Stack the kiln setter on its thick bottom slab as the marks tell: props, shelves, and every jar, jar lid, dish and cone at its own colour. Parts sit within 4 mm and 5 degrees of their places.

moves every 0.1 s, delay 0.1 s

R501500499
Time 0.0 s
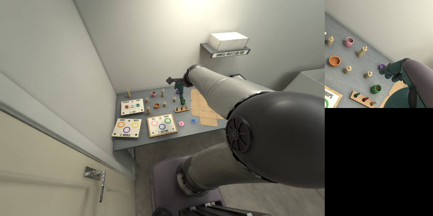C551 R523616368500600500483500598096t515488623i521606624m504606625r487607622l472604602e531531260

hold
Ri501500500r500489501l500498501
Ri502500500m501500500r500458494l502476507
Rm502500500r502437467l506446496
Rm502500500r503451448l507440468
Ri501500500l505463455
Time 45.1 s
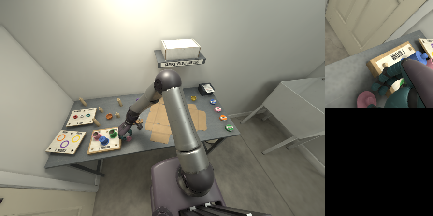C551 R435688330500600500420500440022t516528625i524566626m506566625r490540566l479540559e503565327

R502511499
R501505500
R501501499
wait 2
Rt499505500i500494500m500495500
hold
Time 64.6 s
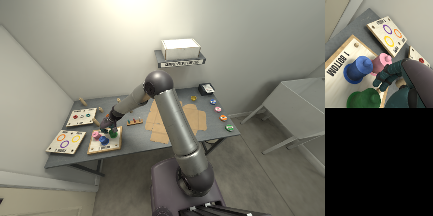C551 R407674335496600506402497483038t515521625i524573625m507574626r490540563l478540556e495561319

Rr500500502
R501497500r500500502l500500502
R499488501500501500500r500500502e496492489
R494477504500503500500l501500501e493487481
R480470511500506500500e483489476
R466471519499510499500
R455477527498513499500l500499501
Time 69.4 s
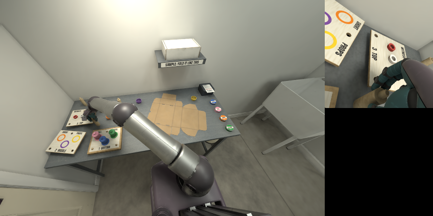C551 R369675359500600500402500520019t516530624i524564626m507564626r490540561l479539555e462590309

R550470465500484500500t501513497i499493498m499492497l500500498e538440499
R555482461500483500500t501514496r500501497l500501498e541447501
R550497465500485500500l500501498e535463504
R539508473500489500500
R524510483r500501499l500501499
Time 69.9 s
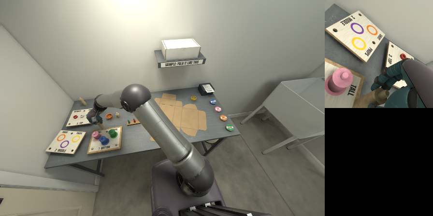C551 R389667345500600501400500498018t516530624i524564625m506563626r490541557l478540552e479566310

hold
hold
R502499499499499500500r500501499l500501499
hold
hold
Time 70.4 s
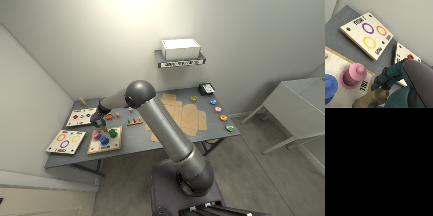C551 R391668343500600500400500495018t516530624i524564625m506563626r490542556l478542551e481565311

hold
R502506499500500501500
R503512499500500502500
R503516499
R502514499500500502500
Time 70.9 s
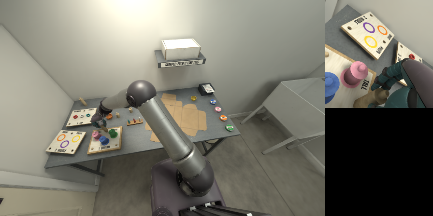C551 R392671343499600500400499495018t516530624i524564625m506563626r490542556l478542551e481566312

hold
hold
R502500499
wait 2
R501499499
Rt500507498i499496499m500496498
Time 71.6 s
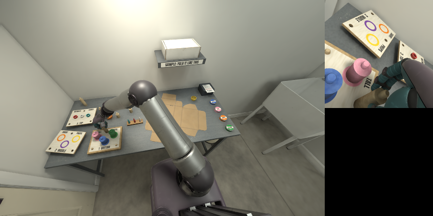C551 R392674343497600500400497495018t516530624i524564625m506563626r490542556l478542551e482568315

Rt500499500i500499500m500499500
Rt500498500i500502500m500502500
Rt500497500i500505500m500504500
Rt500492500i500510500m500511500r500499502l500499501
Ri500508500r500498506l501497503
Rt500495500i500504500m500505500r500499505l500499504
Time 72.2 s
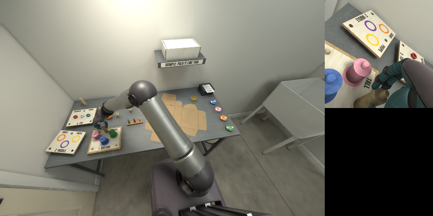C551 R392674343498600500400497495033t515523625i524572626m506571626r490541557l478541551e482568315

Rl500499503
Rr500500502l501499505
Rr500500502
R501491499l501500504
R501477499r500500502l500500502
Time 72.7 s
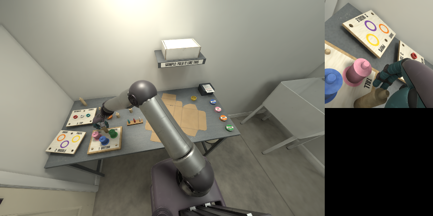C551 R392674343498600500400498495039t515520625i524574625m506574626r490541563l479539558e482568315

R502462504500501500500r500500502
R504452513500504500500r500500502
R508456529500508500500
R512469546500513499500
R515483559500517499500
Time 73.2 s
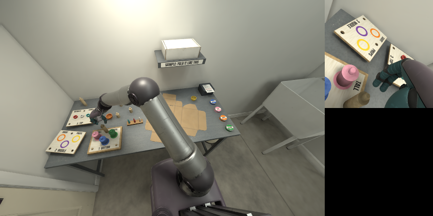C551 R393660347497600500400497498039t515520625i524574625m506574626r490541565l479539560e484561310

R516492566500520499500e494510506
R516496567500523500500
R516498566500524500500
R516499566501524499500
R517501566501524499500
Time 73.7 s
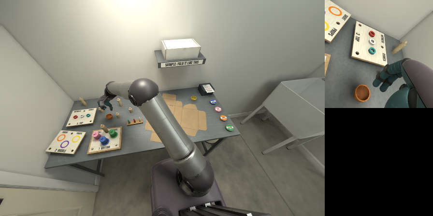C551 R399656373499600500404499527039t515520625i524574625m506574626r490541565l479539560e483565313

R517504567501523499500
R517506567500522500500
R515510561500518500500
R513514550500514500500
R509513533501510500500
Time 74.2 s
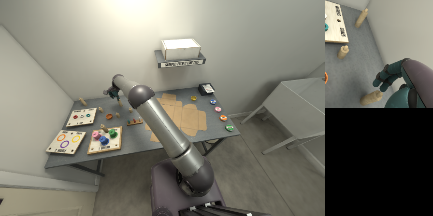C551 R405658401500600500418500557039t515520625i524574625m506574626r490541565l479539560e478578320

R505508517
hold
hold
hold
B500501500
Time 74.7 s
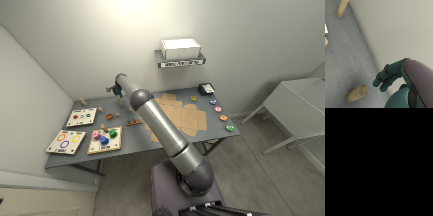C551 R407662410500600500423500564039t515520625i524574625m506574626r490541565l479539560e477585324

B501505500
B502514500
B504525500
B506535500
R499500499 B507544501
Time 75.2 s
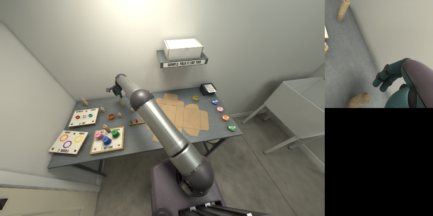C551 R407662410500600500423499564039t515520625i524574625m506574626r490541565l479539560e478586324

B508551501
B509558501
B510563500
B511567500
B511568500
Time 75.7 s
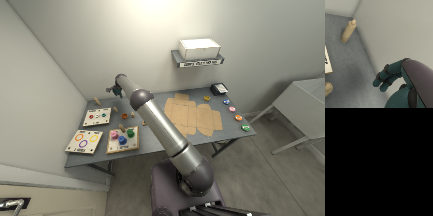C551 R407662410500600500423500564039t515520625i524574625m506574626r490541565l479539560e477586324

B511568501
B510566501
R502498499500500500500 B510563501
B510559500
B509553500
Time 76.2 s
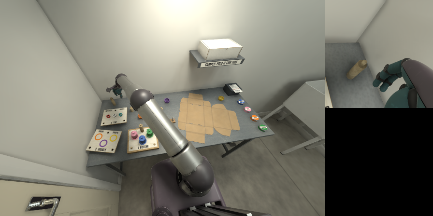C551 R407662410500600500423500564039t515520625i524574625m506574626r490541565l479539560e481585324

B507545500
B505536501
B504527501
B503517500
R502499499
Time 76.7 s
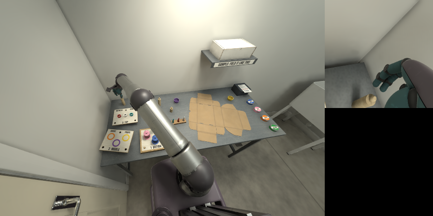C551 R408662410500600500423500564039t515520625i524574625m506574626r490541565l479539560e478585324

hold
hold
hold
hold
hold
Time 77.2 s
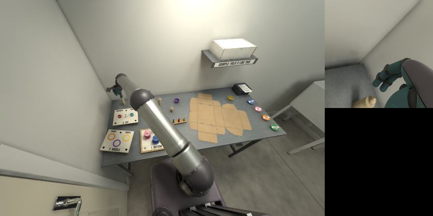C551 R407662410500600500423500564039t515520625i524574625m506574626r490541565l479539560e477585324

hold
hold
R502505504
R502511510
R503520515500501500500
R503525517
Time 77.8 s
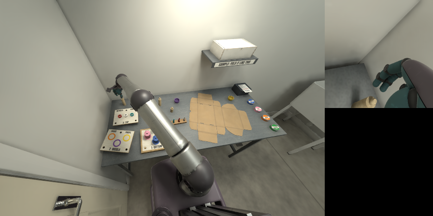C551 R407664412500600500423500564039t515520625i524574625m506574626r490541565l479539560e477588325

R503529512
R502531506
R502529501
R501524499
R501515499
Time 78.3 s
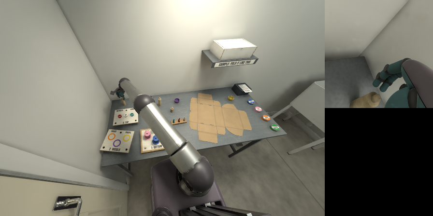C551 R408677416500600500423500564039t515520625i524574625m506574626r490541565l479539560e477600329

hold
hold
hold
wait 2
R502499498
hold
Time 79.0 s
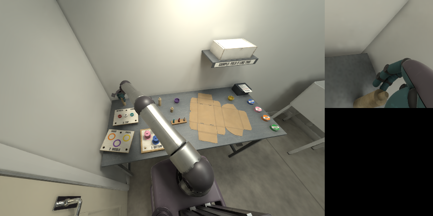C551 R408680416500600500423500564039t515520625i524574625m506574626r490541565l479539560e477602330

hold
hold
Rt500506500i500495500m501494500
hold
Rt500505500i500494500m500494500
Rt500505500i500495500m500494500
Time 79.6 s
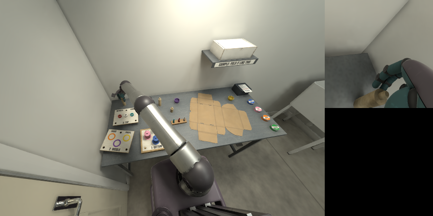C551 R408680416500600500423500564029t515525625i524569625m507568626r490541565l479539560e477601330

Rt500504500i500494500m500494500
Rt500505500i500494500m500494500
Rt499500500i500494500m500499499
Rt500504499i499498500m500497499
Rt501510497i499497498m500495497r500500499l500500498
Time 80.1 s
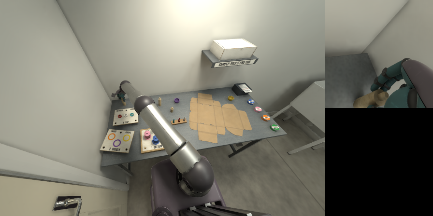C551 R408680416500600500423500564021t515527625i524563626m506563626r490541565l479539560e477601330

Rt501515496i499496498m499493498r500500497l501500497
R502496498t501511497m499494498
R502485495500498500500r500500497l501501497
R503473489500495501500t501511497r499500497
R507466471500488501500l500500498
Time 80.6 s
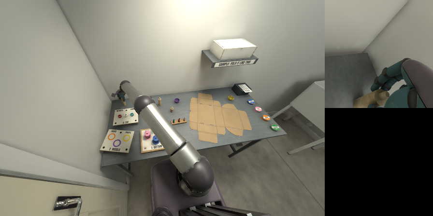C551 R408679416500600500423500564019t515529624i524563625m506563626r491541562l479539556e477600329

R511465451500481500500i499495498r500500497l500500498
R514471433500474500500t501512497i499494498m500493497l500500498
R514476424500470500500t501514496i499493498m500492497r500501497l500501498
R515483422499467500500l500501498e533452489
R515486421499464500500
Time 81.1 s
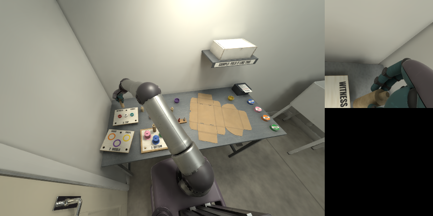C551 R412666393500600501407499537018t515529624i524562625m506563626r490541558l479540552e489571324

R515489421499462500500r500501499l500501499
R516491422499461500500
R516492422499461500500
R516494422499461500500r499501499
R515495422499461500500e511484490
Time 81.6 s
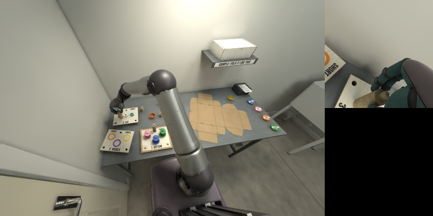C551 R417662364500600500401500489018t515529624i524562625m506563626r490542556l478541551e499561321

R516496422500462500500
R516497422500463500500
R516499421499465499500
R515501422499468499500
R514504425499472499500
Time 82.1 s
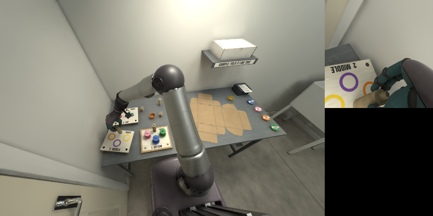C551 R423661331499600501421500439018t515529624i524562625m506563626r489543556l478542551e503555316

R513507436499478500500
R511509452499484500500
R507506472499491500500
Re495500497
hold
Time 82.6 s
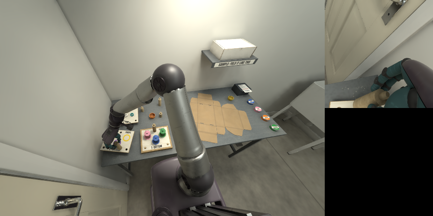C551 R428664307500600500444500417018t516529624i524562625m506563626r489543556l478542551e502552313

R501499499
R501499499
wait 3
R501500500
Rt500514496
hold
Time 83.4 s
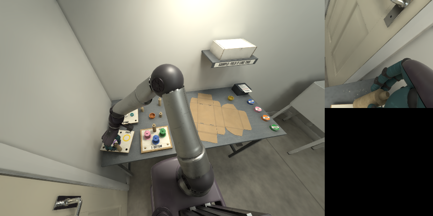C551 R428665306500600499444500417018t515529624i524562625m506563626r489543556l478542551e501552312

hold
hold
B500496500
B500485500
B499469500
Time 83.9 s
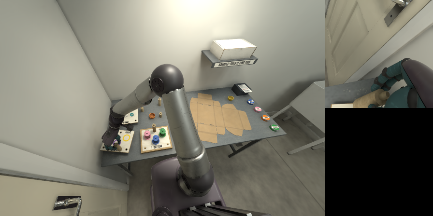C551 R428665306500600499444500417018t515529624i524562625m506563626r489543556l478542551e502552313

B499454499
B498444499
B498441499
B498443499
B499450499
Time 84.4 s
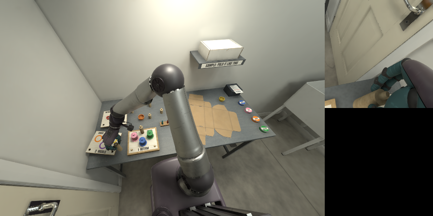C551 R428665306500600499444499417018t515529624i524562625m506563626r489543556l478542551e498552312

B499462500
B500478500
hold
hold
hold
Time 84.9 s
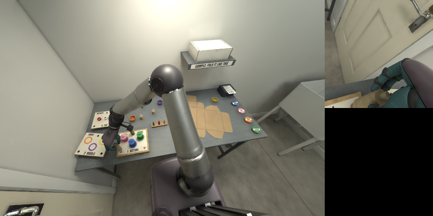C551 R428665306500600499444499417018t515529624i524562625m506563626r489543556l478542551e501553312

hold
hold
hold
hold
hold
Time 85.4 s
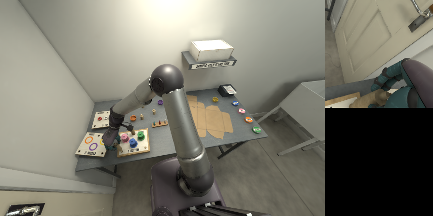C551 R428665306500600499444500417018t515529624i524562625m506563626r489543556l478542551e501552312

R502507498500500501500
R503515498501500502500
R504521497501500503500
R503520498
R503517498
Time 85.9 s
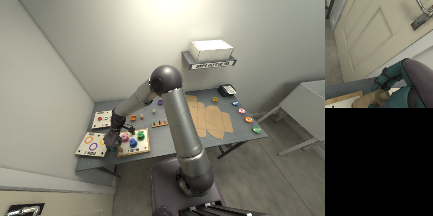C551 R429670306498600500444499417018t515529624i524562625m506563626r489543556l478542551e501554315

R502513499
R502508499
hold
hold
hold
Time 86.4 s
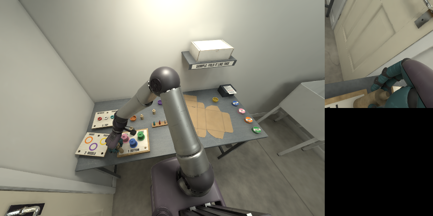C551 R429674305498600500444499417018t515529624i524562625m506563626r489543556l478542551e500557318

Rt500510497i499495498m500494497
Rt500504499i500498499m500498499
Rt500499500i500501500m500501500
Rt500497500i500504500m500503500
Rt500495500i500505500m500505500
Rt500491500i500510500m500511500r500500503l500499501
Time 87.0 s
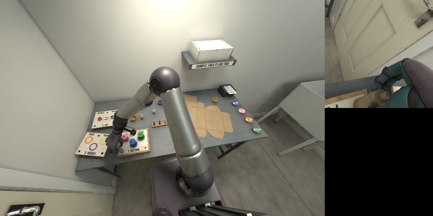C551 R429674305498600500444499417025t515525624i524566625m506566626r489543556l478542551e500557318

Rt500495500i500507500m500508500r500499504l501498505
Rr500498507l500499504
Rr500499504l500499503
Rr500501503l500500502
R501497499r500500502
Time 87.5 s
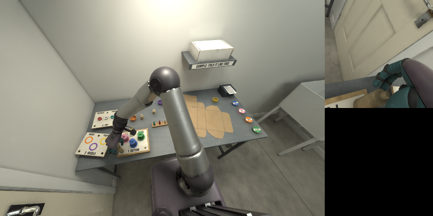C551 R429674305498600500444499417038t515520624i524573625m506574626r490541562l478540556e500557318

R501485499r500500502l501500502
R501471501
R504458511500503500500r500500501l501500502
R507454525500507500500r500499501
R512463546500514500500e521484489
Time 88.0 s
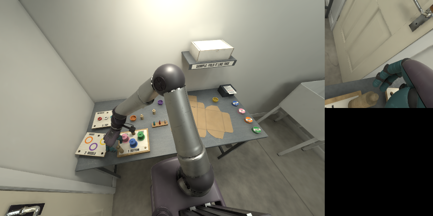C551 R430663309497600500442499419038t515520624i524573625m506574626r490541565l479539559e505551313

R515477562500519500500r500499501
R518490573500524499500
R519495578500527499500
R519498578500530499500
R519499578500531500500
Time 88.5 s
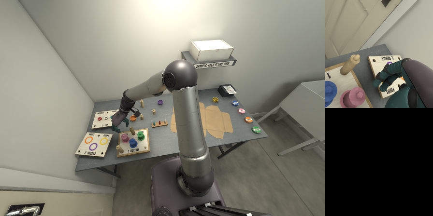C551 R435657335498600501421499439038t515520624i524573625m506574626r490540566l479540559e511550313

R519500578500532500500
R519501578500533500500e503510513
R519502578500533499500
R519504578500532499500
R518505578500531500500
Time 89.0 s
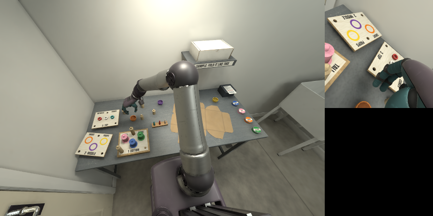C551 R443658371500600500401500486038t515520624i524573625m506574626r490540566l479540559e514555321

R519507577501530500500
R519510576501528500500
R518513572501524500500
R514516559500519500500
R511518543500514500500
